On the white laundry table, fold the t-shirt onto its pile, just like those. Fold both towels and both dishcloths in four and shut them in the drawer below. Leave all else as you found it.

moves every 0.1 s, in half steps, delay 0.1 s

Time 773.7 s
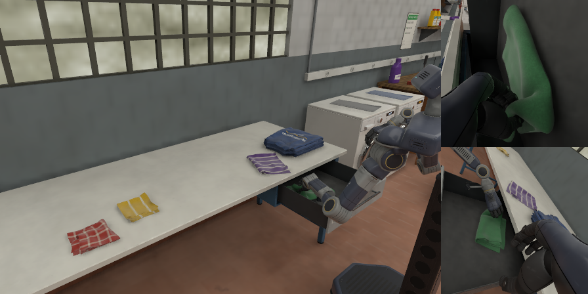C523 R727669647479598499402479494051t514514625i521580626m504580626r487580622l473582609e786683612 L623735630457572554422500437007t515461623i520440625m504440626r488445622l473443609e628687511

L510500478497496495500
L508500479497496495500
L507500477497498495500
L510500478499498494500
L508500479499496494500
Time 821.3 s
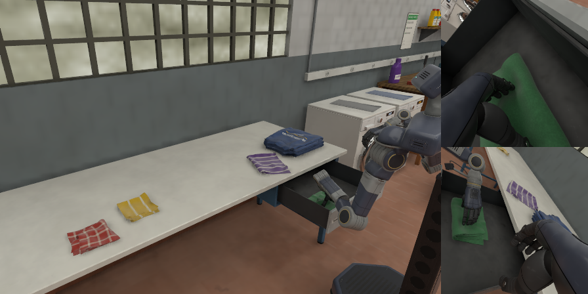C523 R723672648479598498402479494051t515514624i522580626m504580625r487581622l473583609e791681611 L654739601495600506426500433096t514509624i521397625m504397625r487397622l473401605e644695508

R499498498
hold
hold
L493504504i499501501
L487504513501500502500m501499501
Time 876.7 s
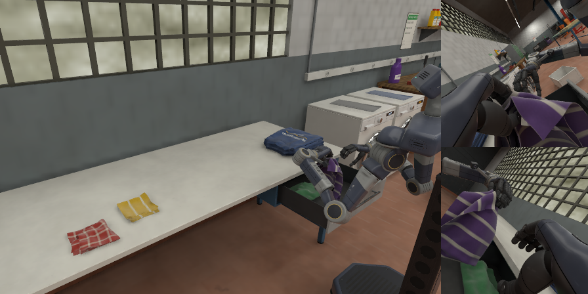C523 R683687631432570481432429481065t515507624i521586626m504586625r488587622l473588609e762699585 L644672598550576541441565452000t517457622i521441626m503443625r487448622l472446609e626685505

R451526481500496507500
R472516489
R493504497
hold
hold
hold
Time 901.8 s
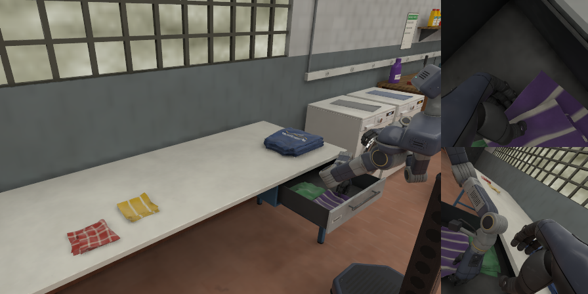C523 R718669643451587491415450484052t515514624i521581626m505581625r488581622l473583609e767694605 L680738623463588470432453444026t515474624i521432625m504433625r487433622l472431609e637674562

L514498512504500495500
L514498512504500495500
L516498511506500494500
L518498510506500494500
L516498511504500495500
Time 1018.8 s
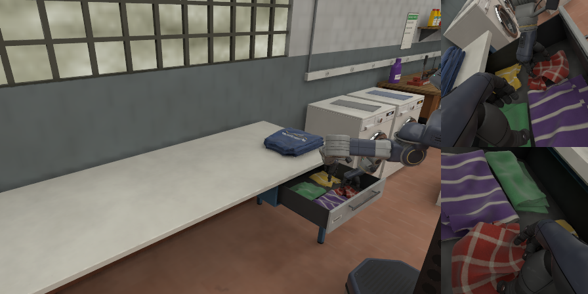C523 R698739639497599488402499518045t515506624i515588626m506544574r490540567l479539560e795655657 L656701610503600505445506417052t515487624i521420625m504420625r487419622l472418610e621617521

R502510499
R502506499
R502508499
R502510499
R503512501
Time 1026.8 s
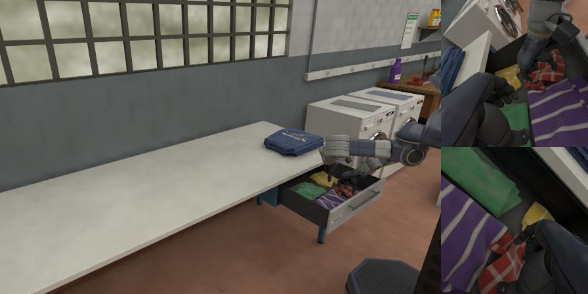C523 R689733630500600501428500569047t515505624i515589625m506544574r490540566l479539560e782680642 L656701610503600505445506417052t515487624i521420625m504420625r487419622l472418610e621617521

R499516498
R502518499
R502518499
R502516499
R502516499
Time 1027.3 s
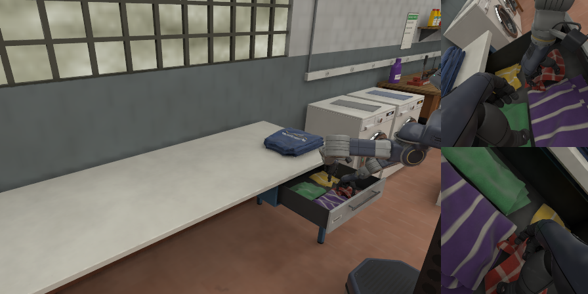C523 R688738629500600501424499565047t515504624i515590625m506544574r490540566l479539560e782680641 L656701610503600505445506417052t515487624i521420625m504420625r487419622l472418610e621617521

R502512499
R502510499
R503510501
R503510501
hold
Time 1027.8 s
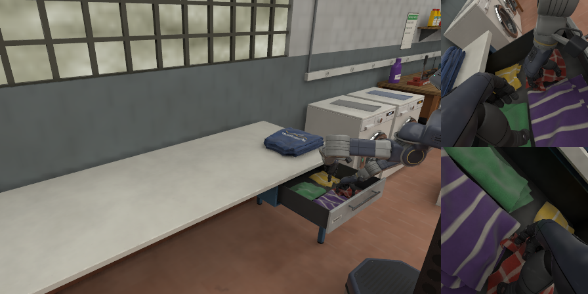C523 R688741629499600501424499565048t515504624i515590625m506544574r490540566l479539560e782681640 L656701610503600505445506417052t515487624i521420625m504420625r487419622l472418610e621617521

R503510501500500500500
hold
hold
R502508499499500498500t501500501
Rt501498501i501502500
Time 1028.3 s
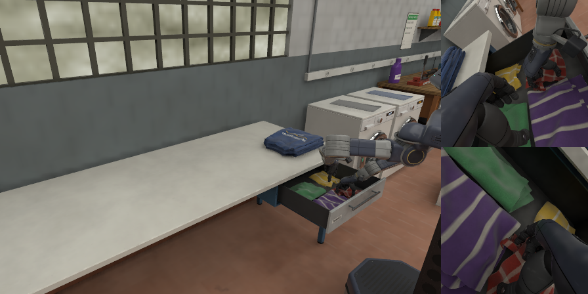C523 R688741629500600500424499565048t515504624i515590625m506544574r490540566l479539560e782681641 L656701610503600505445506417052t515487624i521420625m504420625r487419622l472418610e621617521

R503508501499502498500
R505508501t501497501i501505500
R505510501502502499500t501496500
R505510501502502499500t501495500i500506500
R507510500500502500500t500495499
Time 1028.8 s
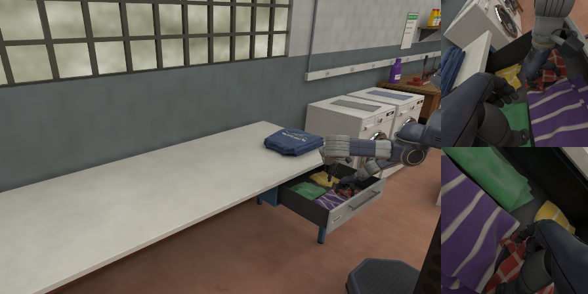C523 R688741630501600500425501566051t516502625i516593625m506544574r490540566l479539560e782681641 L656701610503600505445506417052t515487624i521420625m504420625r487419622l472418610e621617521

R507510500500502500500t500493499i500505499
Rt499494499
R505508501502502499500t499493499i499505499
R505508501
R505508501500502500500t499494499i499505500
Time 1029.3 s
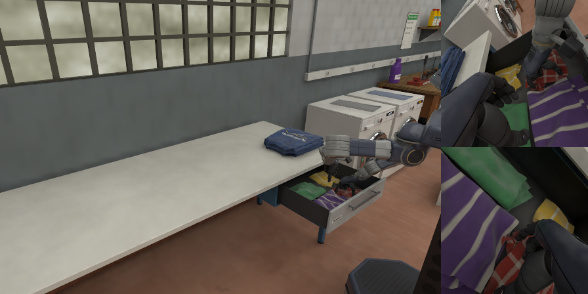C523 R689741630501600499426501567061t516495624i515599625m506544574r490540566l479539560e782681640 L656701610503600505445506417052t515487624i521420625m504420625r487419622l472418610e621617521

R505508501
R505508501500502500500t499495499i500504499
Rt500497499i501503499e498498501
R507506503500504500500t500497499i501503499
Rt501499499
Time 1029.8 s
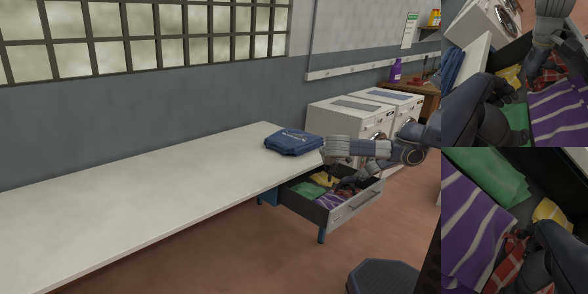C523 R689742631500600499427501568070t514489623i515603624m506544574r490540566l479539560e783681640 L656701610503600505445506417052t515487624i521420625m504420625r487419622l472418610e621617521

R504506502
R504506502t500499499
R507506503501502497500t500502500i500498500
Rt501500500i501500500
R504506502500502500500t500501500i500499500
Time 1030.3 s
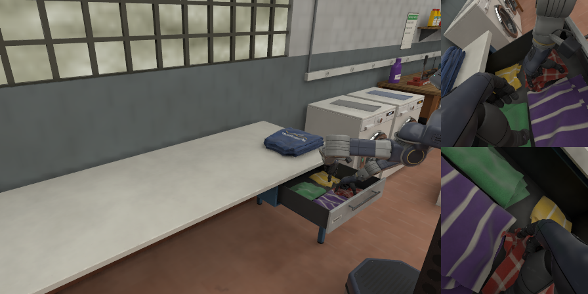C523 R690742631500600500428500570070t515489622i515605624m506544574r490540566l479539560e783681640 L656701610503600505445506417052t515487624i521420625m504420625r487419622l472418610e621617521

Rt500502501i500497501
Rt500504501i500496501
Rt500505502i500495502
Rt500504501i500493502
R504506500t500503500i500493502
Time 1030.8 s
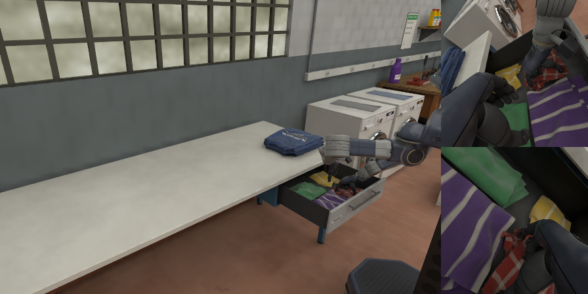C523 R690742632500600500429500570069t516490623i516603624m506544574r490540566l479539560e783681640 L656701610503600505445506417052t515487624i521420625m504420625r487419622l472418610e621617521

R504502500t500502500i500493502
R504494500i500493502
R504480500500500500500
R502466499t499498501i500496501
R501452497t499496500i499505499e494488513
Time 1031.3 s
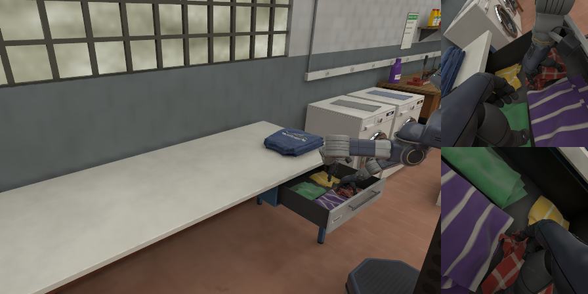C523 R690740632500600500429500570063t516492623i516595626m506544574r490540566l479539560e784681640 L656701611503600505445506417052t515487624i521420625m504420625r487419622l472418610e621617521

R502440499i500510498e492484517
R500434500i500509497e492486517
R500432500e489486516
R502450499i500504499
R502478499
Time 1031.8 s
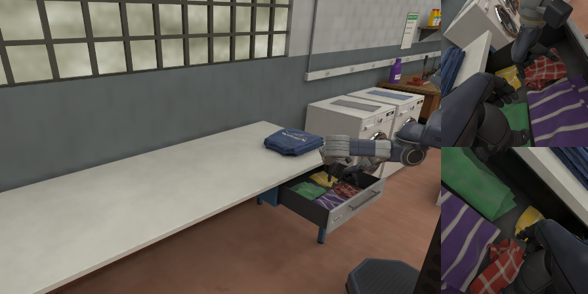C523 R690724632500600500429500570069t515488623i515601625m506544574r490540566l479539560e782677644 L656701610503600505445506417052t515487624i521420625m504420625r487419622l472418610e621617521

hold
hold
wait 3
R503500501
hold
hold
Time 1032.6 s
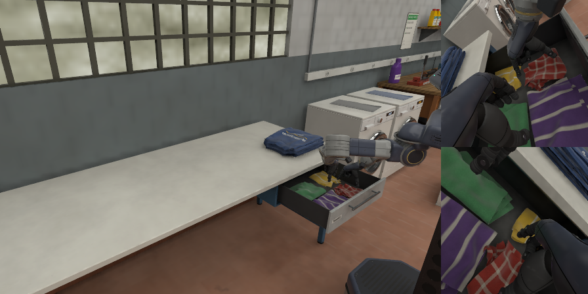C523 R690721632500600500429500570071t515488623i515606624m506544574r490540566l479539560e782677645 L656701610503600505445506417052t515487624i521420625m504420625r487419622l472418610e621617521

R502500499
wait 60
R501506497500496500500t500503501i500497501
R502512496498492501500t500506502i500494502
R502514496497488502500t500509502i500491502m500500499l500500499
R502514496497488502500t500505501i500495501m500500499
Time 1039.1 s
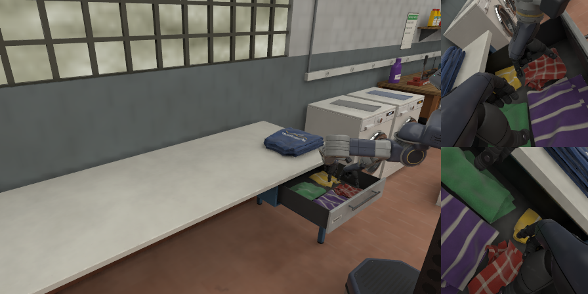C523 R690723631500600500427500568068t515491624i515603625m506544574r490540566l479539560e783677645 L656701610503600505445506417052t515487624i521420625m504420625r487419622l472418610e621617521

R501514495498490501500t500503500i500496500m501500500
R501514495498490501500t500502499i500497499m500500501
R502514496497488499500i500497500l501500500
R502514496496488500500t500503500i500496500
R502514496497488502500t500505500i500495500
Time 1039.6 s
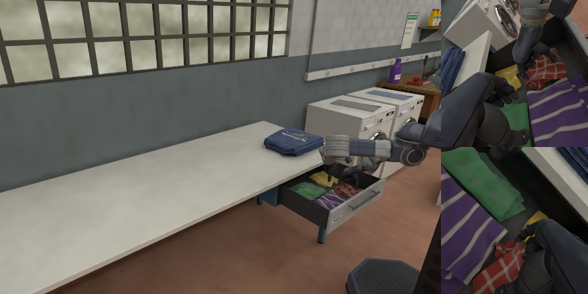C523 R690727630500600497420502559056t515498624i515594625m506544575r490540566l479539559e786676645 L656701610503600505445506417052t515487624i521420625m504420625r487419622l472418610e621617521

R502514496498490501500t500505500
R500514496498490501500t500504500i500496500
R501514495496488500500t500507500i500495500
R501514495496488500500t500505500i500495500e502488511
R501514497498490501500t500508500i500495500e502488511
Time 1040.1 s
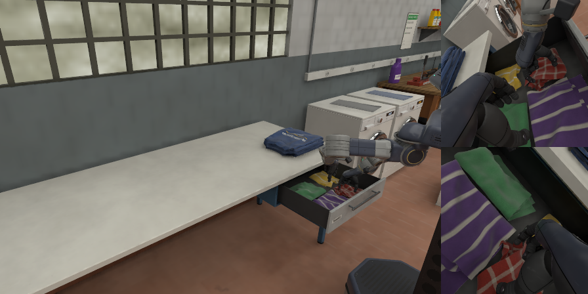C523 R690731629500600494413503550045t515505624i516587626m506544575r490540566l479539559e788674646 L656701610503600505445506417052t515487624i521420625m504420625r487419622l472418610e621617521

R502514496498490501500t500504500i500495500
R501514495497488502500t500507500i500495500
R501514495497488502500t500503500i500495500
R501514495497490499500t500506500i500495500
R501514495496490500500t500508500i499495500
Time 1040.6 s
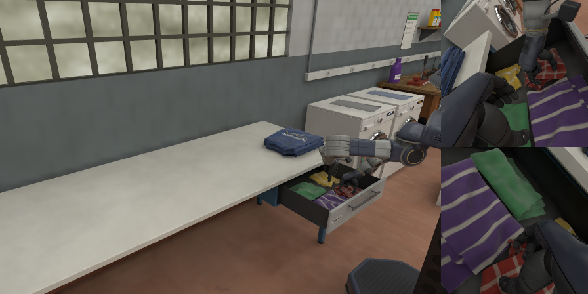C523 R690735628500600491409503540032t515514624i516579625m506544575r490540566l479539559e789671649 L656701610503600505445506417052t515487624i521420625m504420625r487419622l472418610e621617521

R500512496497488502500t500504500i499495500
R501508497t500504500i500495500
Rm500500499
Rt500511498i501489498m500500497r500501498l500500499
Rt500503499i500497499m500500499r501500500l500500501
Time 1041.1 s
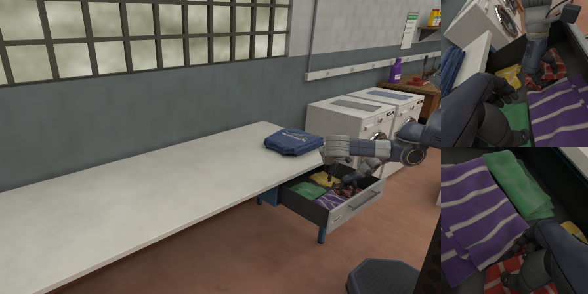C523 R690738627500599489406504534022t515521625i515572626m506544574r490540566l479539559e788670650 L656701610503600505445506417052t515487624i521420625m504420625r487419622l472418610e621617521

Rt500499500i500502500m500500501r500500501l500500501
R503508501501500502500i499505501r500500501
R503516501502500503500
R502516499
R501512497t500497500i500502500
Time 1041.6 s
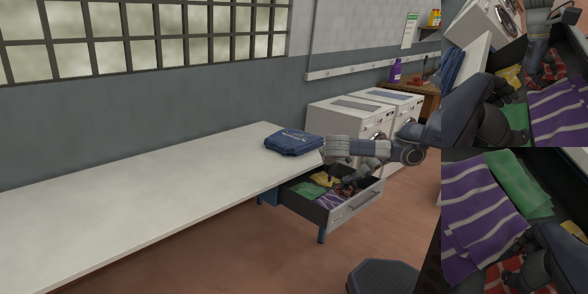C523 R690740627499599490406502534019t515523624i515571625m506544574r490540566l479539560e789671649 L656701610503600505445506417052t515487624i521420625m504420625r487419622l472418610e621617521

R500508500500506500500
R499508503500512500500t501495500i500504500
R499508505500514500500t501494501
R500508504500514500500t501493501i500504500
R499508503501512502500t501493501i500504500
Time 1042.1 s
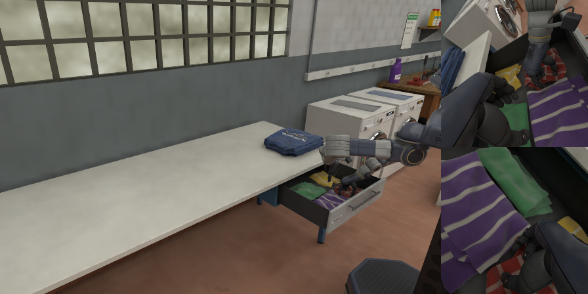C523 R690741628498599490408502540025t515519624i515575625m506544574r490540566l479539560e789674646 L656701610503600505445506417052t515487624i521420625m504420625r487419622l472418610e621617521

R499508503501512502500t501492501i500504500
R499508503500510500500t501491500i500504500
R499508503502510499500t501492500i500504500
R500508504503510501500t501491500i500504500
R500508504501508502500t501492500i500504500
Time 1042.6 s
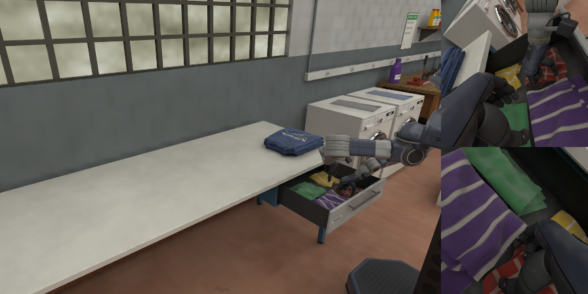C523 R689741629497599490413503549036t515511624i515581625m506544574r490540566l479539560e789678643 L656701610503600505445506417052t515487624i521420625m504420625r487419622l472418610e621617521

R499508503501508502500t500492500i500504500
R499508503501508502500t500492499i500505500
R499508503501506502500t499494499i500504500
R498506504503506501500t499494499i500505500
R498506504503506501500t499496500e493504497
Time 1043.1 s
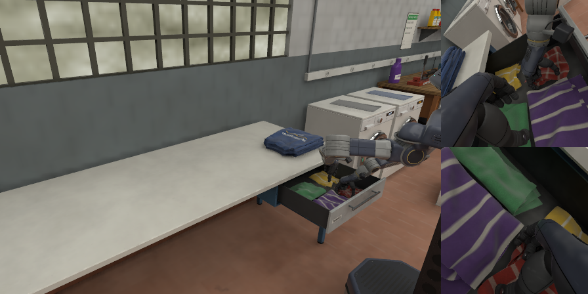C523 R688741630496599490416502555050t516500624i515587625m506544574r490540566l479539560e788680641 L656701610503600505445506417052t515487624i521420625m504420625r487419622l472418610e621617521

R499506503501506502500t499496500i500505500
R500506504
R500506504503504501500t499497500i500505500
R499504505503506501500
R499504505501506502500t498497501i500504500
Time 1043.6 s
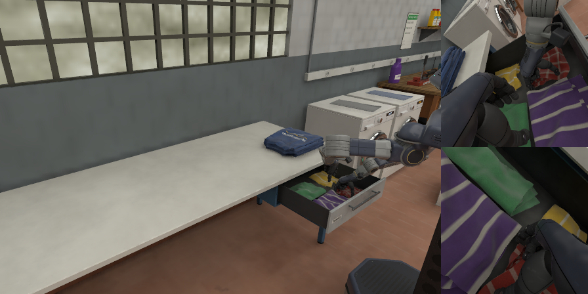C523 R687742632496599490419502559059t516494623i515594625m506544574r490540566l479539560e787680640 L656701610503600505445506417052t515487624i521420625m504420625r487419622l472418610e621617521

R499506505501504502500i500503500
R499504505501504502500t498498500i500504500
R499504503i500503500
R499506503503502501500i500502500
R499504503503502501500
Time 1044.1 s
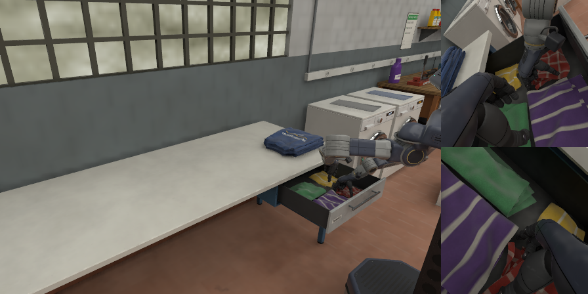C523 R686742633495599490422502562068t515489623i515601625m506544574r490540566l479539560e786681639 L656701610503600505445506417052t515487624i521420625m504420625r487419622l472418610e621617521

R501504502t499503501
Rt499504501
Rt499505501
Rt499506501
R503496501t499507502
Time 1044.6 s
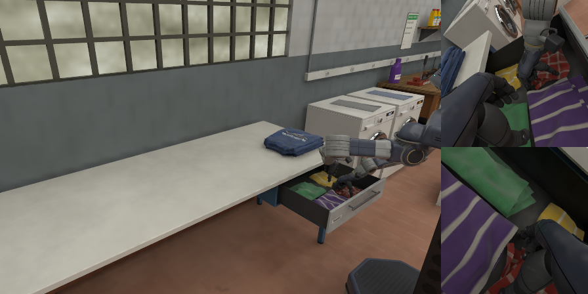C523 R685742633495599491422502563070t515488623i515601625m506544574r490540566l479539560e785682639 L656701610503600505445506417052t515487624i521420625m504420625r487419622l472418610e621617521

R503486501t499507502
R501472502t500506501
R502456499t500502500
R502438499t501498500e496482521
R500424500t501496500e492476526
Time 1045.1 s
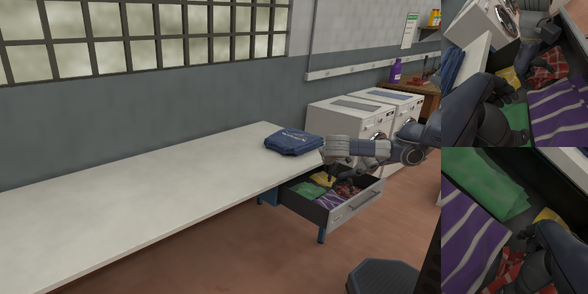C523 R686734633495599491422502563062t514495624i515601625m506544574r490540566l479539560e786681640 L656701610503600505445506417052t515487624i521420625m504420625r487419622l472418610e621617521

R500416500e488476526
R501412497e485476525
R501410497e481474526
R502412499e477470528
R502424499e478472525
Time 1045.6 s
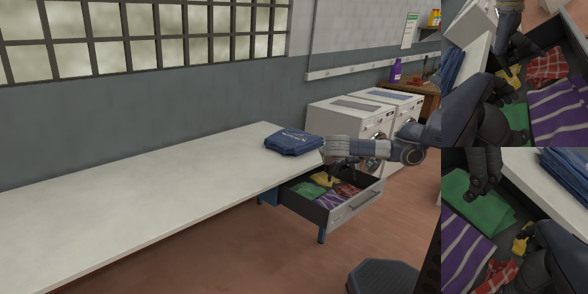C523 R685710634495599491422501563066t515492624i515601625m506544574r490540566l479539560e783674647 L656701610503600505445506417052t515487624i521420625m504420625r487419622l472418610e621617521

R502442499
R500468500
R500490500
R502498499
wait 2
Lt500503500i499495501m500505498r500501500
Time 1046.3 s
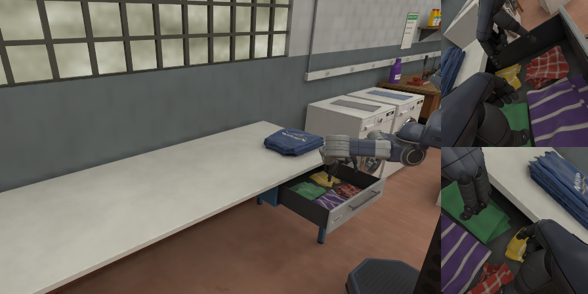C523 R685700633495599491422502563066t515492624i515601625m506544574r490540566l479539560e779669651 L656701610503600505445506417052t515487624i521420625m504420625r487419622l472418610e621617521

Lt500510501i497487501m500518489r501516495l501504500
Lt500519500i495480500m501531471r501532479l504526492
Lt500521499i495481498m502529459r502538456l507542473
Lt501515498i497488497m502515466r503522453l505534457
Lm501505480r501507469l502515461
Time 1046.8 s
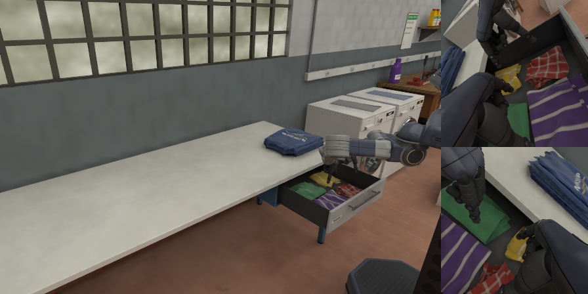C523 R685700633495599491422502563066t515492624i515601625m506544574r490540566l479539560e779669651 L656701610503600505445506417067t515508624i516397625m506454588r489458587l478455592e621617521

Lm500501492l500503481
Lt500501500m500501496r500500497l501500495
R507498503 L503500501t500497501i499500500l501499496
R529498520500496500500 L510500508500502500500t500496501i500505501r500500498
R552496539500490500500 L516500518500506500500i500503501r500500499
